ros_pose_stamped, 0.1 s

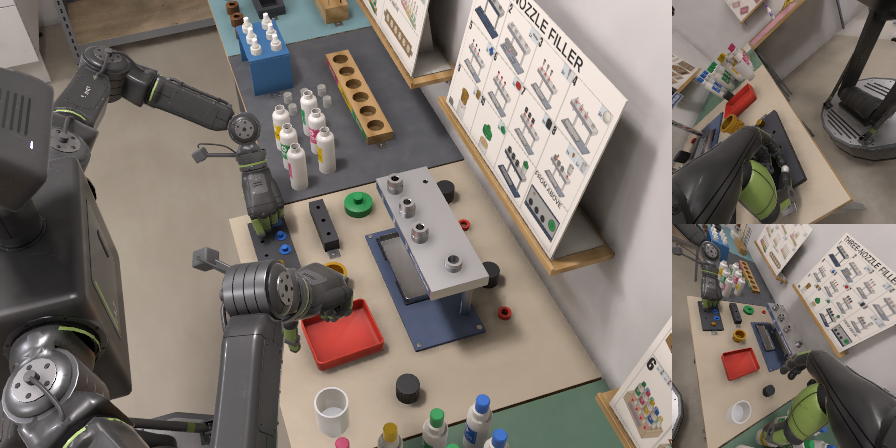R 372 -159 316, -1 -1 -100, 76 65 -1, 72, tips 15 3 125, 24 90 126, 6 90 126, -10 40 66, -22 39 59. L 354 318 8, 0 0 -100, -1 100 0, 1, tips 18 -34 106, 19 -56 107, 7 -44 66, -10 -41 59, -21 -40 54. Base. Camera 287 -735 1151, 15 66 -74, 96 -27 -5
right_pose: {position: {x: 0.3716, y: -0.1589, z: 0.3165}, orientation: {x: -0.420, y: -0.907, z: 0.005, w: 0.001}}
right_gripper: {position: 0.0722}
right_thumb: {thumb_x: 0.0149, thumb_y: 0.0033, thumb_z: 0.1245}
right_index: {index_x: 0.0240, index_y: 0.0904, index_z: 0.1259}
right_middle: {middle_x: 0.0058, middle_y: 0.0905, middle_z: 0.1256}
right_ring: {ring_x: -0.0099, ring_y: 0.0400, ring_z: 0.0660}
right_little: {little_x: -0.0215, little_y: 0.0394, little_z: 0.0594}
left_pose: {position: {x: 0.3542, y: 0.3182, z: 0.0076}, orientation: {x: -0.004, y: 1.000, z: 0.000, w: 0.001}}
left_gripper: {position: 0.0008}
left_thumb: {thumb_x: 0.0176, thumb_y: -0.0343, thumb_z: 0.1060}
left_index: {index_x: 0.0191, index_y: -0.0563, index_z: 0.1073}
left_middle: {middle_x: 0.0068, middle_y: -0.0439, middle_z: 0.0660}
left_ring: {ring_x: -0.0098, ring_y: -0.0407, ring_z: 0.0586}
left_little: {little_x: -0.0212, little_y: -0.0398, little_z: 0.0535}
base: {forward: 0.0000, left: 0.0000, turn_left: 0.000}

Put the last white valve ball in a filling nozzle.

right_pose: {position: {x: 0.3718, y: -0.1586, z: 0.3164}, orientation: {x: -0.420, y: -0.907, z: 0.005, w: 0.001}}
right_gripper: {position: 0.0725}
right_thumb: {thumb_x: 0.0147, thumb_y: 0.0032, thumb_z: 0.1246}
right_middle: {middle_x: 0.0058, middle_y: 0.0906, middle_z: 0.1256}
right_ring: {ring_x: -0.0099, ring_y: 0.0399, ring_z: 0.0659}
right_little: {little_x: -0.0207, little_y: 0.0394, little_z: 0.0590}
left_pose: {position: {x: 0.3541, y: 0.3181, z: 0.0105}, orientation: {x: -0.004, y: 1.000, z: 0.000, w: 0.001}}
left_gripper: {position: 0.0000}
left_thumb: {thumb_x: 0.0181, thumb_y: -0.0369, thumb_z: 0.1050}
left_index: {index_x: 0.0195, index_y: -0.0533, index_z: 0.1062}
left_middle: {middle_x: 0.0068, middle_y: -0.0443, middle_z: 0.0649}
left_ring: {ring_x: -0.0098, ring_y: -0.0416, ring_z: 0.0578}
left_little: {little_x: -0.0208, little_y: -0.0396, little_z: 0.0535}
base: {forward: 0.0000, left: 0.0001, turn_left: 0.000}
